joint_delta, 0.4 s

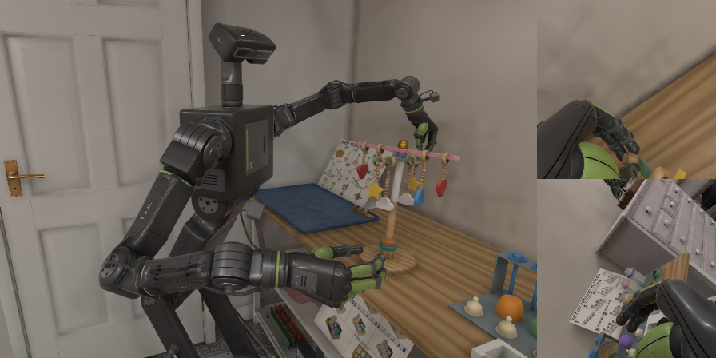R joints -16 39 31 115 93 -35 50, 461 -372 1100, 57 82 0, 82 -57 -8, 30, tips 15 24 125, 24 69 126, 6 69 125, -10 40 66, -22 39 59. L joints 120 55 -111 85 80 -84 74, 551 384 1152, -7 -15 -99, -71 -69 16, 8, tips 15 -36 124, 24 -58 125, 5 -60 125, -10 -43 56, -22 -42 51. Torso joints 475. Base. Camera 510 -932 1383, -36 89 -27, 93 37 0

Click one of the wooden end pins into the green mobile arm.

R501500499499500500500501t500500500i500501500m500499500r500500499l500500500 L487513503507501520511492t501477490i498509497m500515493r500500500l500500500 B500500500
